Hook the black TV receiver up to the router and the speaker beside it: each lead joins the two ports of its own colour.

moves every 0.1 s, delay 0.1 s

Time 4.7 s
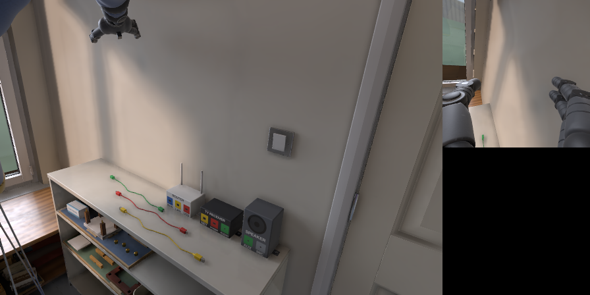C520 R395488530465525590589478541138t500419677i515579679m485579679e450448348

R505519496487510520500t500506500i500489500m500489500e523538498
R506522495485512523500t500506500i500488500m500488500e519534498
R507524495485513525500t500506500i500488500m500488500e512523496
R506525494485514525500t500507500i500488500m500488500e511522497
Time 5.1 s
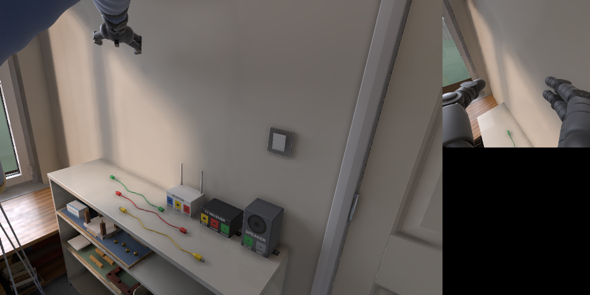C520 R399498528470531590595515527115t500428677i515565678m485565678e459461348

R506525494485514525500t500508500i500488500m500488500
R508525494486515525500t500509500i500488500m500488500
R508525494486515524500t500509500i500488496m500488496
R507526493486516524500t500509500i500488491m500488491e501504496
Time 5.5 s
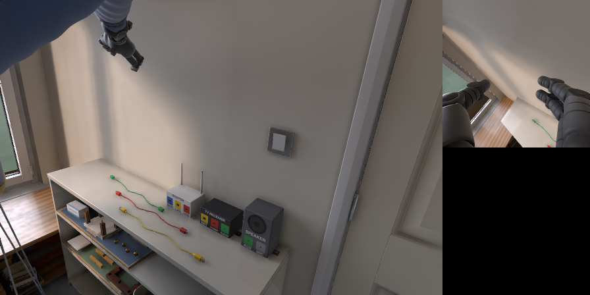C520 R403510526475538589584554500090t500437677i515550678m485550678e462467348

R506526494486516524500t500510500i500487484m500487484e501503497
R506525494487517524500t500510500i500488487m500488487e501504498
R507526494487518524500t500511494i500489492m500489492e501504498
R508525493488518524500t500512488i500491497m500491497e501504498
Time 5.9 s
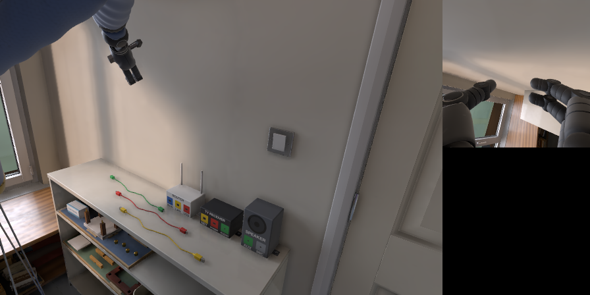C520 R406522523481547586556578471061t500450676i515533662m485533662e463468348

R507525492488518523500t500512484e502504498
R507525492488519523500t500512488e502504500
R507526493488520523500t500509494e502503501
R507526493489521522500t500507498e503505502
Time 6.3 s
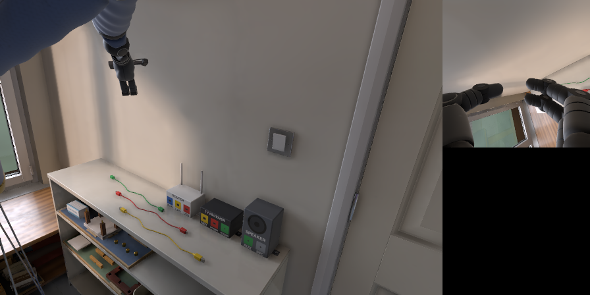C520 R410533519486554583514584447037t500466660i515526660m485526660e463468349

R507526492489521522500t500503501e508516502
R507526492489521522500t500499501i500495498m500495498
R508526492490522522500t500502500i500499500m500499500
R507526492490523521500i500501500m500501500
